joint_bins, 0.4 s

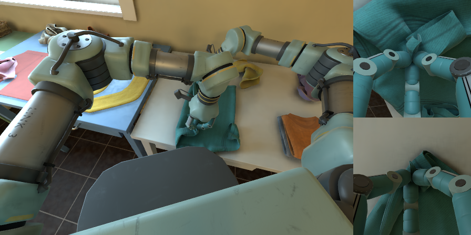R joints 85 52 -91 85 -96 69 -51, 598 -254 834, 25 44 -86, -42 -75 -50, 3, tips 0 -10 144, 8 5 144, -8 3 143. L joints 96 -14 -97 93 -118 104 63, 348 -160 846, 4 8 -100, 98 -19 3, 3, tips 0 10 145, 8 -5 145, -7 -4 145. Torso joints 261. Base. Head -14 54. Camera 96 -21 1287, 56 -14 -82, -25 -97 0

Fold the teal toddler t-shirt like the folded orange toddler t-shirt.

125 131 130 129 130 124 126 0 128 128 128 128 128 128 128 128 128 125 125 126 125 126 126 130 0 128 128 128 128 128 128 128 128 128 128 128 128 128 128 128
